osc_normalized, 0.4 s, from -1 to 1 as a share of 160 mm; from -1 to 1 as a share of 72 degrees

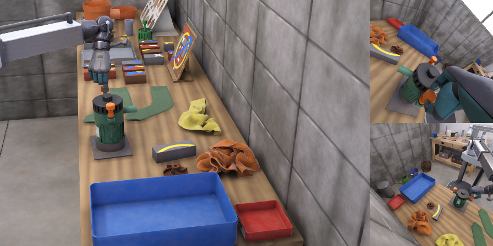R 637 386 210, 1 -1 -100, 3 -100 1, 6, tips 11 28 121, 17 65 123, 7 33 70, -7 29 64, -17 31 57. Base. Camera 982 -1387 990, -2 89 -46, 100 3 1

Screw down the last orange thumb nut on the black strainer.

[-0.014, -0.001, 0.009, 0.002, 0.002, -0.001, 0.81, -0.062, -0.153, 0.048, -0.012, 0.145, 0.039, 0.000, 0.000, 0.000, 0.000, 0.000, 0.000, -0.004, 0.000, -0.001, 0.000, 0.000, 0.000]
